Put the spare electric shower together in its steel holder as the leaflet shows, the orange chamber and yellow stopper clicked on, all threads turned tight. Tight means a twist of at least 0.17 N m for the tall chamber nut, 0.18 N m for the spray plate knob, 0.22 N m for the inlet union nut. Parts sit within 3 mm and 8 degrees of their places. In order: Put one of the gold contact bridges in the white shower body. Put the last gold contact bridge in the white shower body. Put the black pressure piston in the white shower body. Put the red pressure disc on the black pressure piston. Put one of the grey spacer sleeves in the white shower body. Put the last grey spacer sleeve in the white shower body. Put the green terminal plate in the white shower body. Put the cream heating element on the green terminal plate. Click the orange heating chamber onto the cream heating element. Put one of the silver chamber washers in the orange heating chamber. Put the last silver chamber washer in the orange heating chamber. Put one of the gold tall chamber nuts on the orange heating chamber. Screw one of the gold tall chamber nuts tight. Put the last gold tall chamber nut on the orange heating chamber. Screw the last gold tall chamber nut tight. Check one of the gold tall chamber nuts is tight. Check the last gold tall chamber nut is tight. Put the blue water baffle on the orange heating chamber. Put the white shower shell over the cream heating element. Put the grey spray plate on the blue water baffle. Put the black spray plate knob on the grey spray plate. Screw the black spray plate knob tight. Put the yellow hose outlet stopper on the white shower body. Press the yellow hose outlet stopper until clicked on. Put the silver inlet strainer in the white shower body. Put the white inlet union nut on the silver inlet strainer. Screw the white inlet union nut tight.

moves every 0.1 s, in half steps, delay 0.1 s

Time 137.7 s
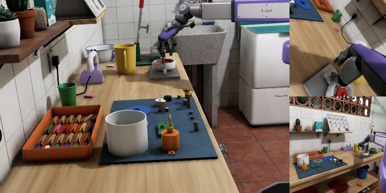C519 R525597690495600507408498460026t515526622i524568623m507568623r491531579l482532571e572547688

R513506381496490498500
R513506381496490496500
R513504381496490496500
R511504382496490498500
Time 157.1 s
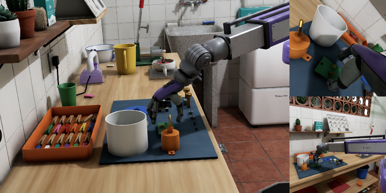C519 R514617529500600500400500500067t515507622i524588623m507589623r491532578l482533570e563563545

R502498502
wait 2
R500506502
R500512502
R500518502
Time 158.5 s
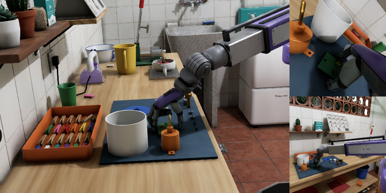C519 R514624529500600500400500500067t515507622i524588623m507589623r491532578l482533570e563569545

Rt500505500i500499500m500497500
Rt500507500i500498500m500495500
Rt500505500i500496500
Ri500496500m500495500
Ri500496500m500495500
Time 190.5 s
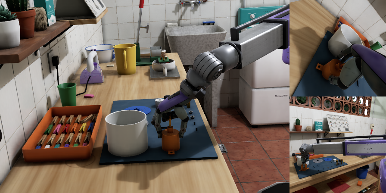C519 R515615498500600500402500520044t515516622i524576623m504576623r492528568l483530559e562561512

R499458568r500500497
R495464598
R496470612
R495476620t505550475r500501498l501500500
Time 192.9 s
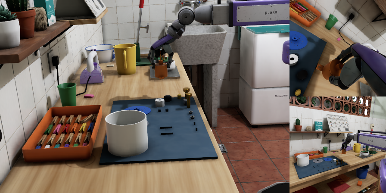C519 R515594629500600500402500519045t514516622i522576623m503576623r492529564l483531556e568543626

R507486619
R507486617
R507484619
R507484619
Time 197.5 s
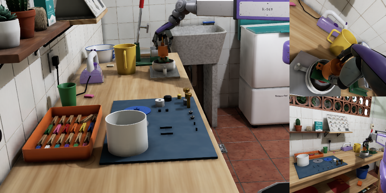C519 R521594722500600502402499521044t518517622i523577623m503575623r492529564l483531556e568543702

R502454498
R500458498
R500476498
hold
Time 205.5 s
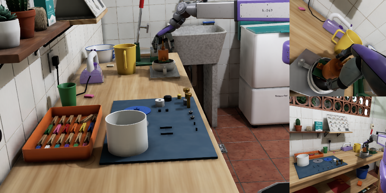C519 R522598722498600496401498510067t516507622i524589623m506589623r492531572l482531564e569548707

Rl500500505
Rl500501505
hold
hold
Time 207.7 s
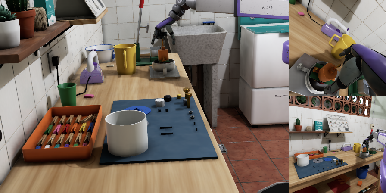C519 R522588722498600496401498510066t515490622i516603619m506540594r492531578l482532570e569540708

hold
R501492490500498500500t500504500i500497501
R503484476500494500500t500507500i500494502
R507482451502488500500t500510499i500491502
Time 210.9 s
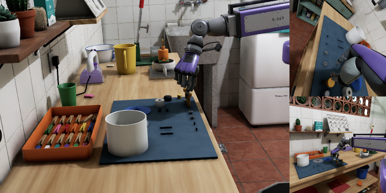C519 R539610568494599509457506410010t515527622i515568623m506536587r491531578l482533570e575556594

R503554474
R501534492
R500516500
hold
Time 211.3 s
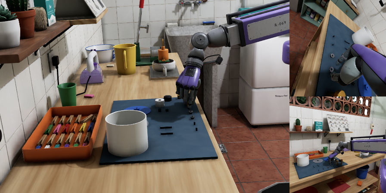C519 R539618565494599509459506409010t515527622i515568623m506536587r491531578l482533570e575562591

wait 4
R502500504
hold
hold
hold
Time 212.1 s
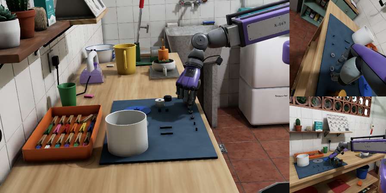C519 R539619565494599509459505409010t515527622i515568623m506536587r491531578l482533570e575562592

R502504500
R500510500
R500514502
R500514502
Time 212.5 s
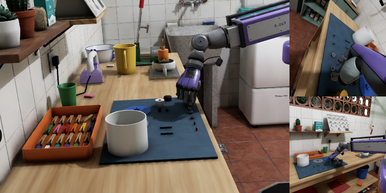C519 R539620565494599509459505409010t515527622i515568623m506536587r491531578l482533570e575563592

R500514502
R500514500
R500514500
R502512500
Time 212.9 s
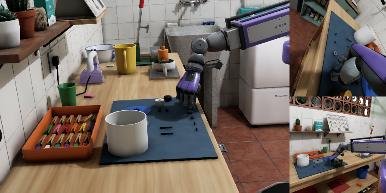C519 R539623565494599509459505409010t515527622i515568623m506536587r491531578l482533570e574566592

hold
hold
Rt500502500i500497500
R500500500t500506500i501494499
hold
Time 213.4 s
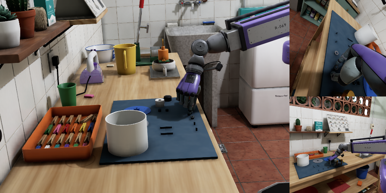C519 R539624565494599509459505409008t515528622i515567623m506536587r491531578l482533570e575567592

Rt500505500i500497500
Rt500504500i500501500
Rt500504500i499506501
Rt500504500
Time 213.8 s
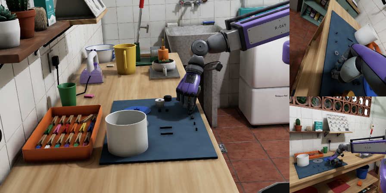C519 R539624565494599509459505409001t515534622i516563622m506536587r491531578l482533570e574567592

R500500502t500505500
Rt500504500
Rt500502499i500496500
Rt500504498i501493499m500499496r500499496l501499498
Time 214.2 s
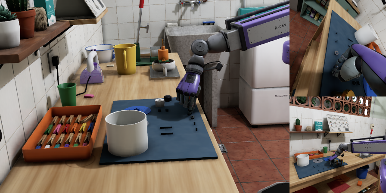C519 R539624566494599509459505409000t515538623i515568623m506536587r491531578l482533570e574567592

Ri501493499m500498496l501499496
Rt501505498m500498496r500499496
Rm500498496r500499496l501499496
Rm500498496r500499496
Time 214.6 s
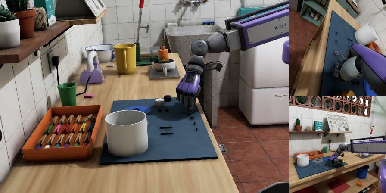C519 R539624565494599509459505409000t515538622i515565623m506535583r491530575l482531566e574567592

Rt500505498m500499496r500499496l501500498
R502490500
R502472502m500500497r500500497
R499446510500502500500
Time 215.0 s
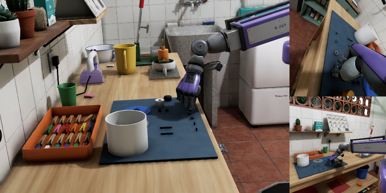C519 R539623565494599509459505409000t515538621i515565623m507534579r491529571l483531563e575565592

R497424526500504500500
R495416550500510500500
R492418576500514500500
R490432593500518500500
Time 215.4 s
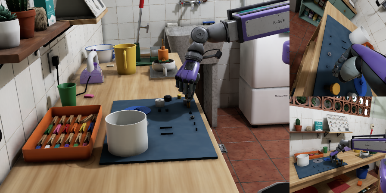C519 R539609572494599509455505411000t515538621i515565623m507534577r491529571l483531562e576553599

R489446605500520500500
R486456611500522500500
R486466613500522500500
R485470615502524500500
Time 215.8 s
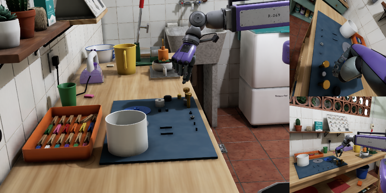C519 R537598592495600509443504418000t515538621i515565623m507534577r491529571l483531562e577546614

R487474615502524500500
R487474617502524500500
R487474617502522500500
R487474617502522500500
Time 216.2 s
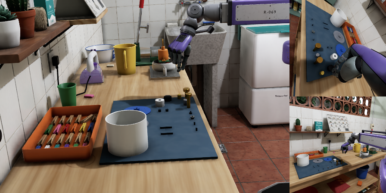C519 R535594612496600509432504427000t515538621i515565623m507534577r491529571l483531562e577543626

R485474617502524500500
R485474619502524500500
R487474619502524500500
R487474617502522500500
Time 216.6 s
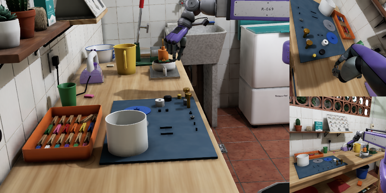C519 R532588638498600510421504439000t515538621i515565623m507534577r491529571l483531562e576538646

R487476615502524500500
R485474617502524500500
R487474615502522500500
R487474615500522500500
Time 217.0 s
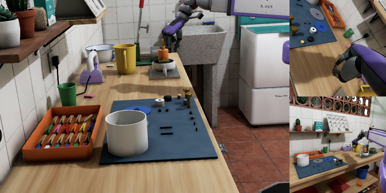C519 R530583660500600510412504453000t515538621i515565623m507534577r491529571l483531562e574533662

R487474615500524500500t501503499i501495499r500500498l501500500
R486474613502524500500
R485474615502524500500
R487474615502522500500
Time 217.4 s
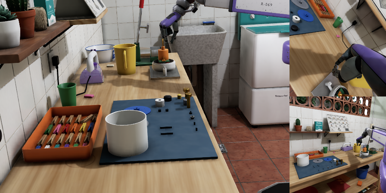C519 R528579680501600509406504465000t516538621i516564622m507534577r492529570l483531562e573530675

R487474615502522500500
R488478613502522500500
R488486613502524502500
R488504613502524502500
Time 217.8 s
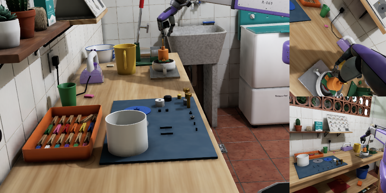C519 R525574706503600509402505481000t516538622i516564622m507534577r492529570l483531562e569525696

R488528609502522500500
R488556593502518500500
R492580574502514500500
R495596548502510500500
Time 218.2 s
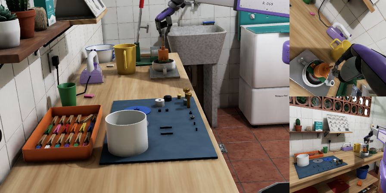C519 R524579725504600509400504494000t516538622i516564622m507534577r492529570l483531562e567530709

R497598526502506500500
R499586510
R500564502
R500538498
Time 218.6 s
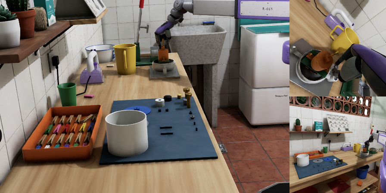C519 R523599732504600509400504499000t516538622i516564622m507534577r492529570l483531562e566548714

hold
hold
hold
hold
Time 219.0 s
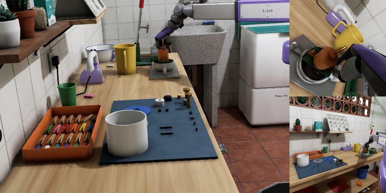C519 R523602732504599509400504499000t516538622i516564622m507534577r492529570l483531562e566550714

hold
R500498496
hold
R500498496
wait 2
R500500498502502502500
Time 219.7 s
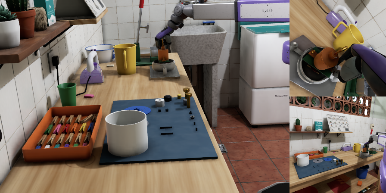C519 R523602732504599509400504499000t516538622i516564622m507534577r492529570l483531562e566550713

R500504498504502504500
R500510498
R500514498
R500516498
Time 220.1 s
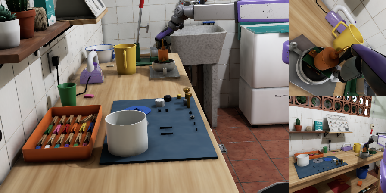C519 R522604732502599511400502500000t516538622i516564622m507534577r492529570l483531562e567552713

R502514498
R502508498
hold
hold
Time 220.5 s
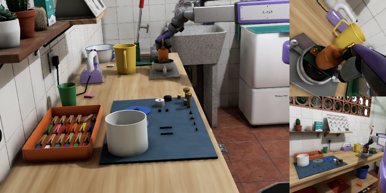C519 R523606732502599511400502500000t516538622i516564622m507534577r492529570l483531562e567554712

Rt500503499i500497499
Rt500501500i500499500r500500499
Rt500499500i500501500r500500501
Rr499500500
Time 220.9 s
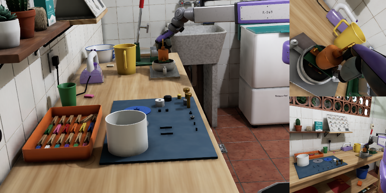C519 R523606732502599511400502500000t516537622i516565623m507533577r492529570l483531562e567554712

Rt500499500i500501500r500500499
Rt500499500i500501500r500500499
Rt500498500i500502500
Rm500500501
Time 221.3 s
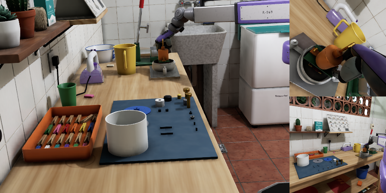C519 R523606732502599511400502500000t516536622i516566622m507534577r492529571l483531562e567554712

Rt500494500i500503500m500501503r500501503l500500503
Rt500493500m500502504l499501506
Ri499501500m500502504r500501503
Rm500501503r500501503l500501505
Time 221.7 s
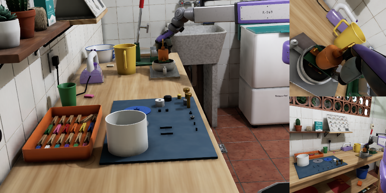C519 R523606732502599511400502500008t515529622i516569622m507535581r492531574l482531567e567554712

Ri500499500m500501503r499501503
Ri500499500m500501503l500501502
R498490498t500503499i500501500m500500503
R494476497t500499500i500504500m500500503r500500501l500501502
R494452497i500500501
